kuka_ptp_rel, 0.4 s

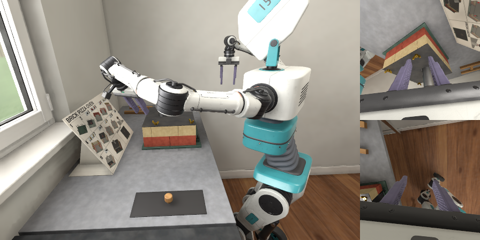R joints 123 56 -94 102 -67 109 115, 409 -289 257, 0 0 -100, -91 -41 0, 70. L joints 112 62 -98 66 127 -94 -69, 522 367 228, 11 -54 -84, 98 21 0, 45. Torso joints 355. Base. Camera -166 913 521, 59 -71 -37, -78 -63 -3

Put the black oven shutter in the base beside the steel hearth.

R: PTP_REL {A1 -0.05, A2 0.00, A3 -0.01, A4 -0.06, A5 -0.04, A6 -0.02, A7 -0.07}
L: PTP_REL {A1 -9.39, A2 13.13, A3 0.06, A4 7.50, A5 0.34, A6 23.21, A7 10.61}
